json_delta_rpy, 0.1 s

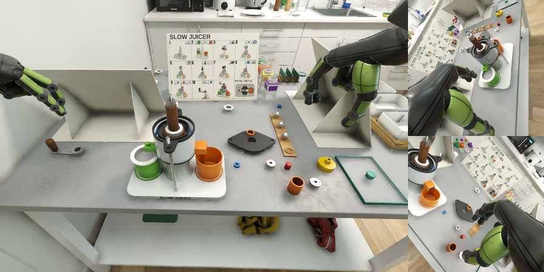R 401 -218 1142, 0 -1 -100, 94 34 0, 60, tips 14 9 124, 24 84 126, 7 84 125, -10 40 66, -21 40 59. L 390 319 1127, 1 0 -100, -57 82 0, 96, tips 15 10 124, 24 -104 125, 6 -104 125, -10 -40 66, -22 -39 59. Base. Head 0 41. Camera 105 2 1337, 75 0 -66, 0 -100 0

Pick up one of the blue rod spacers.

{"right": {"grip": 0.63}, "base": {"forward": 2.6, "left": -5.8, "turn_left": 1.9}}
